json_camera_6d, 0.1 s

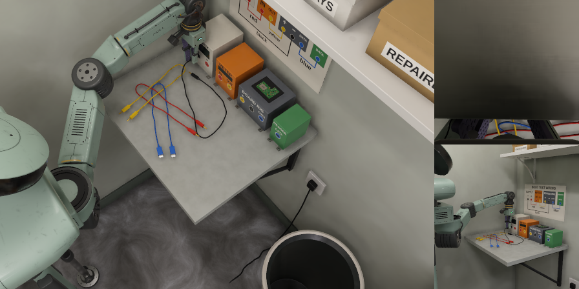R -84 -298 1488, -3 50 87, 63 68 -37, 12. Base. Camera 1196, 3 -50 -86
{"arm": {"position": [-0.084, -0.298, 1.488], "rotation": [0.775, -0.538, 0.331, 0.631, 0.681, -0.372], "gripper": 0.012}, "base": [0.000, 0.000, 0.000]}

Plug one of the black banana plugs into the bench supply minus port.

{"arm": {"position": [-0.085, -0.298, 1.487], "rotation": [0.776, -0.536, 0.333, 0.631, 0.679, -0.376], "gripper": 0.028}, "base": [0.000, 0.000, 0.000]}
